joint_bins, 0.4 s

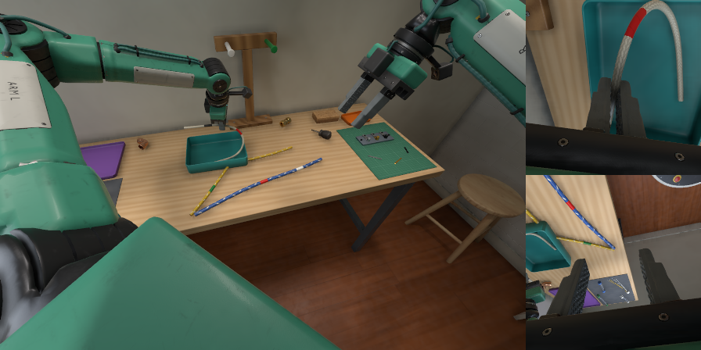R joints 94 6 -68 73 -66 99 -60, 552 106 1120, -34 35 -87, -70 -71 -1, 50. L joints -46 115 33 101 86 -67 -24, 584 527 920, 20 23 -95, -80 -53 -29, 7. Torso joints 565. Camera 122 46 1356, 57 37 -73, 55 -84 0

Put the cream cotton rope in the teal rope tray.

128 128 128 128 128 128 128 117 101 137 121 105 153 169 79 0 128
